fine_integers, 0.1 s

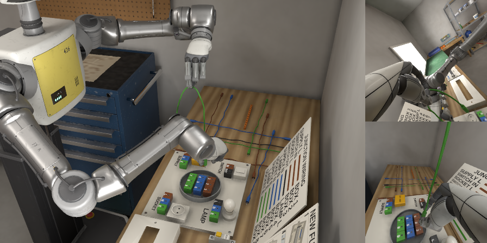R 634 9 174, -32 22 -92, 54 84 2, 9, tips 16 33 135, 17 69 136, 7 47 80, -11 43 71. L 590 10 442, 7 -33 -94, -20 92 -34, 0, tips 19 -46 123, 22 -59 124, 7 -49 68, -11 -47 60. Base. Camera 912 -895 966, -30 77 -56, 94 35 -3
63427,890,17437,-7658,-26483,-1827,852,1566,3322,13458,1662,6857,13582,675,4730,8012,-1100,4321,7130,58976,1048,44223,-3243,30425,-5324,0,1886,-4610,12285,2152,-5872,12404,671,-4860,6775,-1119,-4682,6026,0,0,0

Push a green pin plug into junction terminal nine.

63432,948,17462,-7655,-26489,-1819,131,1667,3829,13458,1762,6255,13581,677,4693,8022,-1101,4356,7129,58953,1089,44239,-3242,30424,-5324,0,2047,-6261,11508,2202,-4338,11562,674,-4813,6752,-1118,-4689,6028,1,-3,0
